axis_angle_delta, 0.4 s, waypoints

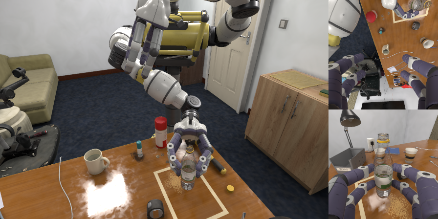R 995 169 129, 96 2 -27, 2 -100 0, 49, tips 29 -36 234, 29 38 234, -29 38 234, -29 -37 234. L 848 -48 498, 11 -36 -93, 95 30 0, 120, tips 29 72 235, 29 -73 235, -29 -72 234, -29 73 235. Camera 1514 160 721, -84 -14 -53, -15 99 -1

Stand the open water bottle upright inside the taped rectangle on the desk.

right position: -0.1 -0.1 -3.6; rotation: -0.02 0.59 0.81 0.3; gripper: 3.4; thumb: 0.0 1.6 -0.5; index: 0.0 -2.2 -0.7; middle: 0.0 -2.1 -0.6; ring: 0.0 2.0 -0.6
left position: 0.0 0.0 0.0; gripper: 12.0; thumb: 0.0 0.0 0.0; index: 0.0 0.0 0.0; ring: 0.0 0.0 0.0
